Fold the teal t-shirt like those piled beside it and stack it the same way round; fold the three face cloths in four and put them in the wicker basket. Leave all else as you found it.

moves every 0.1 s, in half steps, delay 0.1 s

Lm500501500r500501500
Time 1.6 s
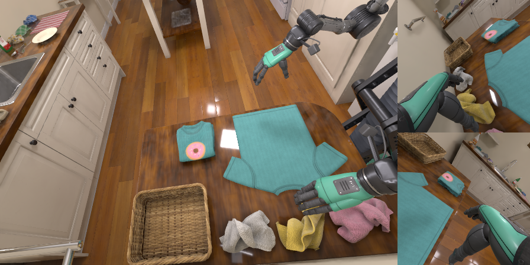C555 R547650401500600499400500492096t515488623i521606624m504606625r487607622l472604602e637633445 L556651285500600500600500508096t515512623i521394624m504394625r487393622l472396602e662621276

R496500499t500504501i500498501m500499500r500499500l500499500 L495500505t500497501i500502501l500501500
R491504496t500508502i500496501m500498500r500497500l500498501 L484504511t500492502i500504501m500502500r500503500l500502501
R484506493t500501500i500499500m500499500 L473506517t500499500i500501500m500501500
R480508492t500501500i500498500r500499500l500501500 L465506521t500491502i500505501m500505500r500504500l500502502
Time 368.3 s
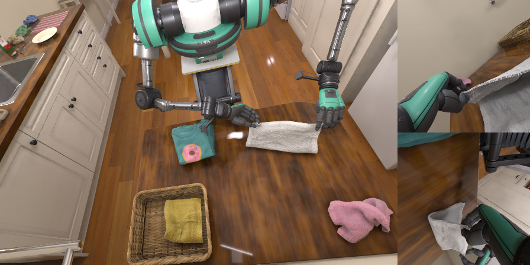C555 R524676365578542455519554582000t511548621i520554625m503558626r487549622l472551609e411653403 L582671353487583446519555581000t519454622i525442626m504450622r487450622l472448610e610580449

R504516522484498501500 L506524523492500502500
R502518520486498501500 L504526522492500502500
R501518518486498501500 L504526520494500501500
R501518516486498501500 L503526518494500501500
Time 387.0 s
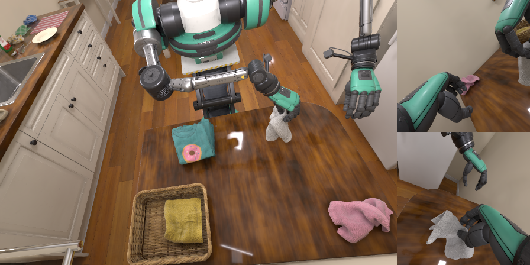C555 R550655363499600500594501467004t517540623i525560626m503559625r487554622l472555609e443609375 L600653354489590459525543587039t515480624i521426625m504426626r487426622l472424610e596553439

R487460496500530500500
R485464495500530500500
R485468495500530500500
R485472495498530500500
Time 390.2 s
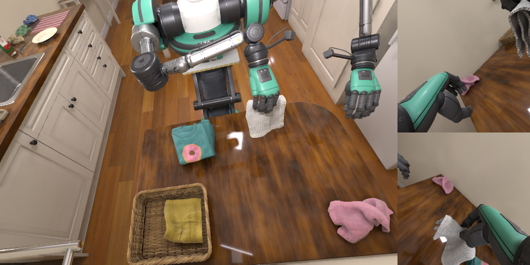C555 R533634356500600500521500402004t510540623i517557625m504560626r486553622l472553609e442596374 L600653354489590459525543587039t515480624i521426625m504426626r487426622l472424610e596553439

hold
hold
hold
hold
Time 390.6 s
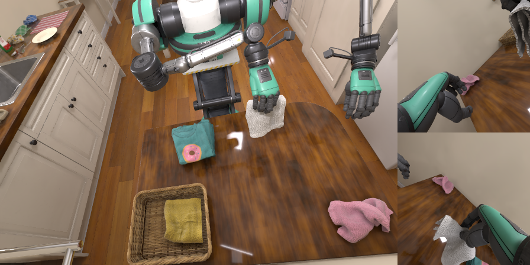C555 R533634356500600500522500402004t510540623i517557625m504560626r486553622l472553609e442596374 L600653354489590459525543587039t515480624i521426625m504426626r487426622l472424610e596553439

hold
hold
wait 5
R492498491
R484498483500502500500
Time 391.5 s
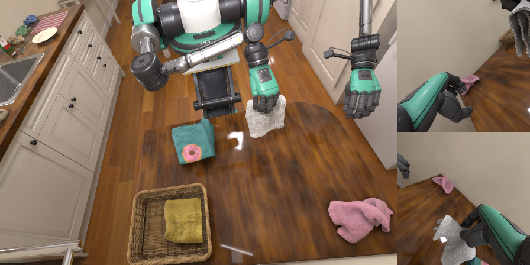C555 R533634356500600500522500402004t510540623i517557625m504560626r486553622l472553609e442596374 L600653354489590459525543587039t515480624i521426625m504426626r487426622l472424610e596553439

R479498477
R479498476502502500500
R476498470500504500500
R474498468
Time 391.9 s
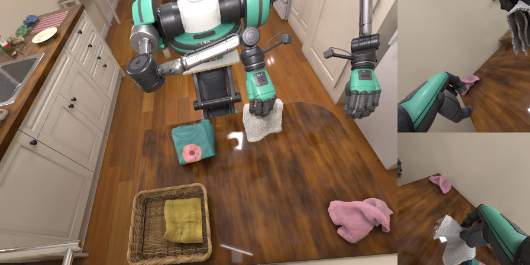C555 R529634352500600501520501402004t510540623i517557625m504560626r486553622l472553609e438596373 L600653354489590459525543587039t515480624i521426625m504426626r487426622l472424610e596553439

R471498467500502500500
R469496465500502500500
R466496462500504500500
R464498460500504500500
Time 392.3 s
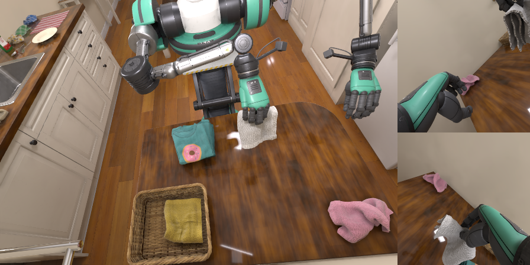C555 R523633345500600501519501402004t510540623i517557625m504560626r486553622l472553609e433596373 L600653354489590459525543587039t515480624i521426625m504426626r487426622l472424610e596553439

R461498459500504500500
R459498457500504500500e467496500
R459498457500504500500e467494500
R457498455500504500500
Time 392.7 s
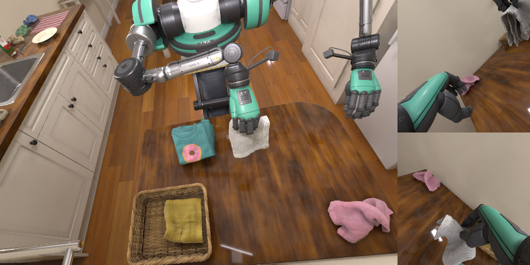C555 R515633336500600501516501401004t510540623i517557625m504560626r486553622l472553609e427597373 L600653354489590459525543587039t515480624i521426625m504426626r487426622l472424610e596553439

R454498454498504500500
R454496454498504500500
R454498454500504500500
R452498454500504500500
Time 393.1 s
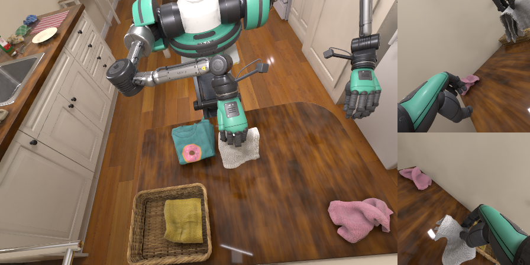C555 R506633326500600500513500401004t510540623i517557625m504560626r486554622l472553609e420597373 L600653353489590459525543587039t515480624i521426625m504426626r487426622l472424610e596553439

R450498453500504500500
R448500453500504500500
R448500453500506498500e473496505
R448498453
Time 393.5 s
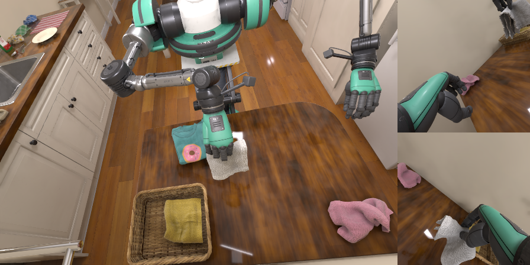C555 R495633316500600501511501401004t510540623i517557625m504560626r486554622l472553609e414597374 L600653354489590459525543587039t515480624i521426625m504426626r487426622l472424610e596553439

R446498453498504500500
R442500452
R440500452500502500500
R438502451500502500500
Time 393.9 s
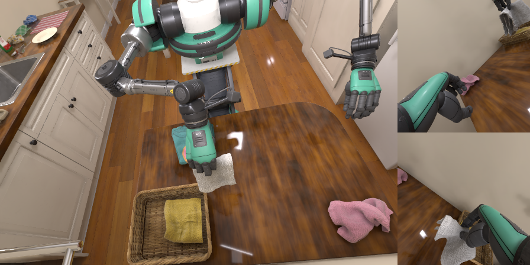C555 R484633306500600500508500400004t510540623i517557625m504560626r486554622l472553609e409597375 L600653354489590459525543587039t515480624i521426625m504426626r487426622l472424610e596553439

R440502452500502500500
R440502454500504500500
R441502456
R441504458e487496505
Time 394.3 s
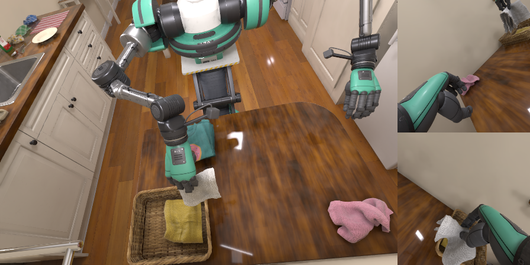C555 R471634296500600501506501400004t510540623i517557625m504560626r486554622l472553609e406598376 L599653354489590459525543587039t515480624i521426625m504426626r487426622l472424610e596553439

R446506462498502500500
R450504465
R455506468500504500500
R460506471
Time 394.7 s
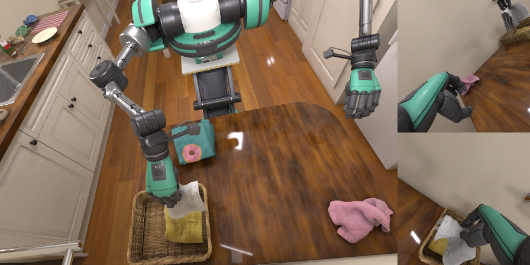C555 R459635287500600500505500400004t510540623i517557625m504560626r486554622l472553609e403598377 L599653354489590459525543587039t515480624i521426625m504426626r487426622l472424610e596553439

R467510476
R472512481
R475524485
R477534486
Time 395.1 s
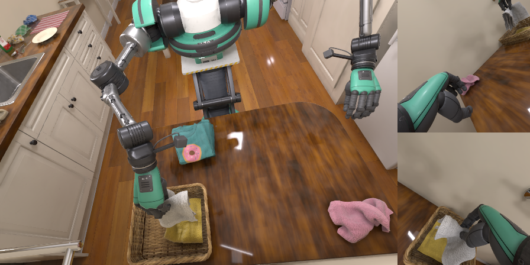C555 R452637282500600501504501400004t510540623i517557625m504560626r486554622l472553609e404599377 L600653354489590459525543587039t515480624i521426625m504426626r487426622l472424610e596553439

R482542489
R488544492
R493540497
R498534498
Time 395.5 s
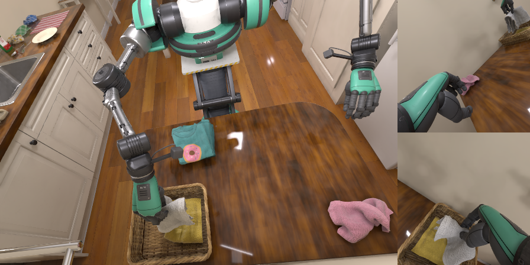C555 R448646279500600501504501400004t510540623i517557625m504560626r486554622l472553609e404602377 L600653354489590459525543587039t515480624i521426625m504426626r487426622l472424610e596553439

R500530500
R502526500e500504500
R500514502
hold
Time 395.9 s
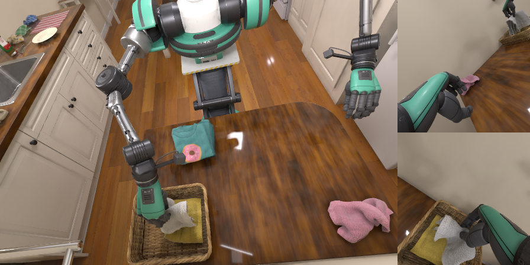C555 R448652279500600500504500400004t510540623i517557625m504560626r486554622l472553609e404605377 L600653354489590459525543587039t515480624i521426625m504426626r487426622l472424610e596553439

R500498500
hold
hold
hold
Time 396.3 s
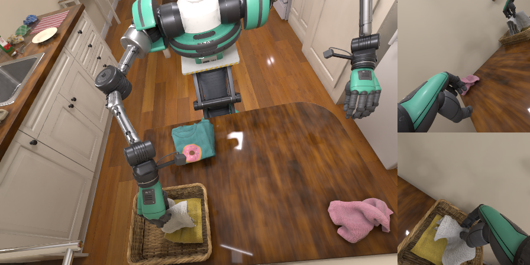C555 R448653279500600500504500400004t510540623i517557625m504560626r486554622l472553609e403605377 L599653354489590459525543587039t515480624i521426625m504426626r487426622l472424610e596553439

hold
R499498506
R500498512
R499500518
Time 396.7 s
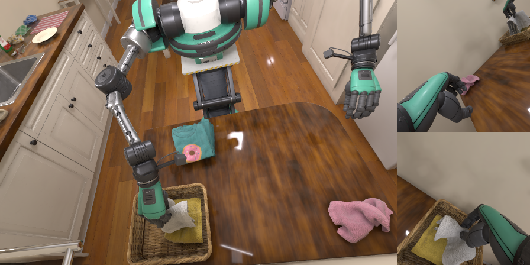C555 R448653279500600500504500400004t510540623i517557625m504560626r486554622l472553609e403605377 L600653353489590459525543587039t515480624i521426625m504426626r487426622l472424610e596553439

R500502522
R499502525
R499502527
R497504529500502500500
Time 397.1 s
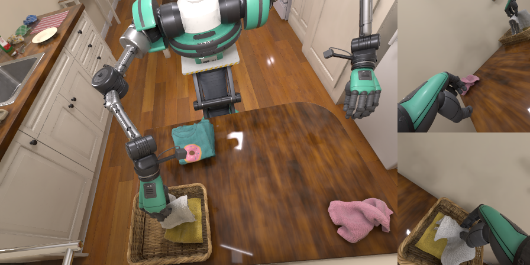C555 R448653284500600500504500400004t510540623i517557625m504560626r486554622l472553609e399605379 L600653354489590459525543587039t515480624i521426625m504426626r487426622l472424610e596553438

R499504529
R499504529
R499504529
R499506529
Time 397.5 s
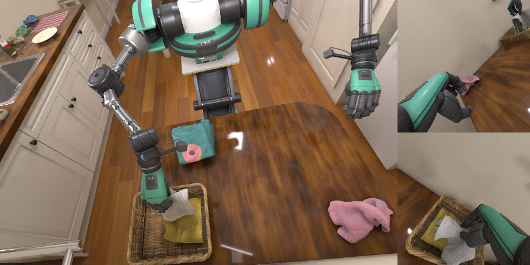C555 R448654290500600500503500400004t510540623i517557625m504560626r486554622l472553609e394606382 L600653354489590459525543587039t515480624i521426625m504426626r487426622l472424610e596553439

R499506527
R499504525
R498504523
R499504518
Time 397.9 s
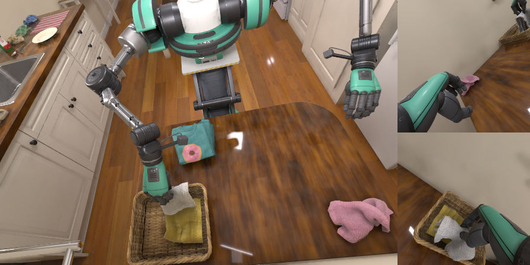C555 R447656295500600500503500400004t510540623i517557625m504560626r486554622l472553609e389607385 L600653354489590459525543587039t515480624i521426625m504426626r487426622l472424610e596553438

R499504515r501497499
hold
hold
hold
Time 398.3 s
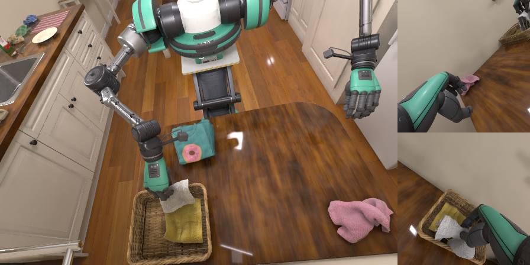C555 R447656298500600500503500400004t510540623i517557625m504560626r487554623l472553609e387608386 L600653354489590459525543587039t515480624i521426625m504426626r487426622l472424610e596553439

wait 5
R501504504
R501510506
R501514506
R500514502
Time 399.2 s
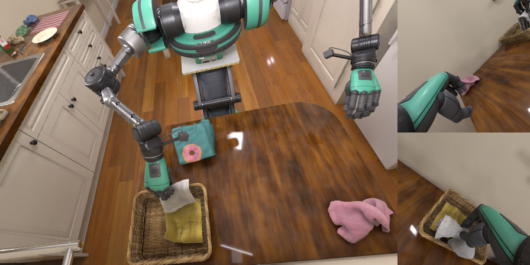C555 R447657299500600500503500400004t510540623i517557625m504560626r487554623l472553609e387608386 L600653354489590459525543587039t515480624i521426625m504426626r487426622l472424610e596553439

R500516500500498500500e500498500
R502516498
R500514490
R501514484
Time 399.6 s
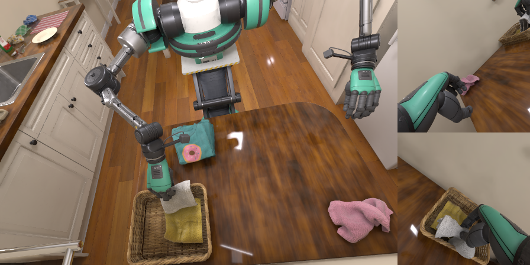C555 R448661299500600500504500400004t510540623i517557625m504560626r487554623l472553609e387608386 L600653354489590459525543587039t515480624i521426625m504426626r487426622l472424610e596553439

R502512477
R501512475
R501510475
R501510473
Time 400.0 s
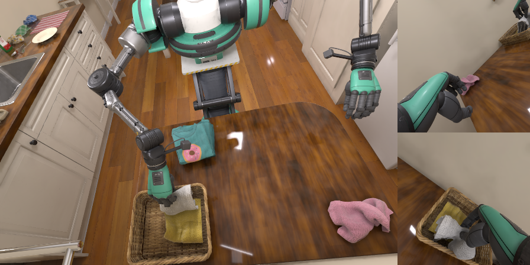C555 R448664295500600501504501400004t510540623i517557625m504560626r487554623l472553609e391609384 L600653354489590459525543587039t515480624i521426625m504426626r487426622l472424610e596553439

R501508473
R501510473
R501510473
R501512473
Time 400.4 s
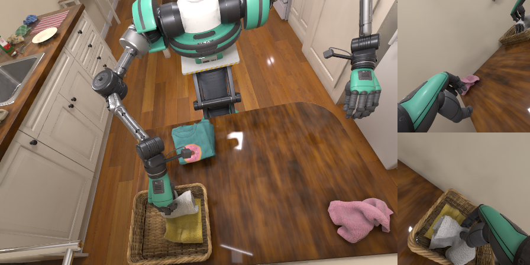C555 R448666289500600501504501400004t510540623i517557625m504560626r487554623l472553609e396610382 L600653354489590459525543587039t515480624i521426625m504426626r487426622l472424610e596553439

R501512473
R501514475
R499516476
R499518476
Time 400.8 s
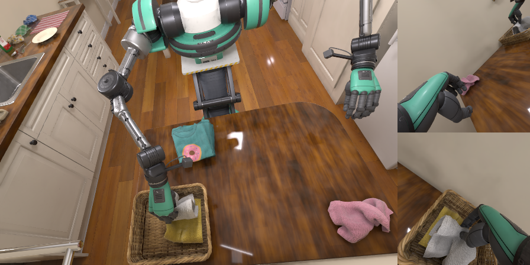C555 R448669283500600501504501400004t510540623i517557625m504560626r487554623l472553609e401612380 L600653354489590459525543587039t515480624i521426625m504426626r487426622l472424610e596553439

R502518477
R502516477
R500516478
R500516480
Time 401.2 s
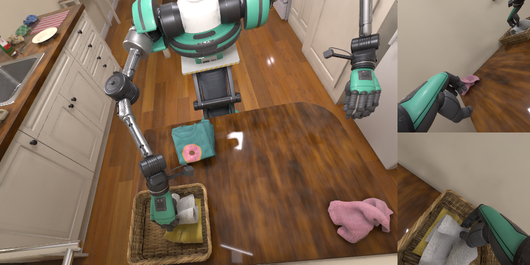C555 R448673278500600500504500400004t510540623i517557625m504560626r487554623l472553609e408613378 L600653354489590459525543587039t515480624i521426625m504426626r487426622l472424610e596553439

R501516482
R501514484
R501514484
R501514485
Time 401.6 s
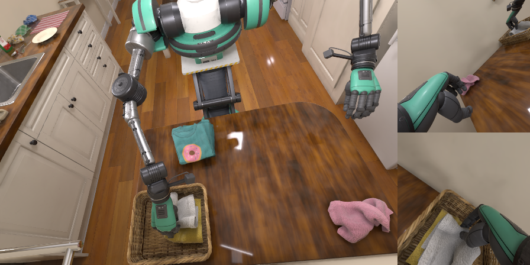C555 R448676274500600500504500400004t510540623i517557625m504560626r487554623l472553609e415614376 L600653354489590459525543587039t515480624i521426625m504426626r487426622l472424610e596553439

R502512487
R500512488
R500510490
R500508492
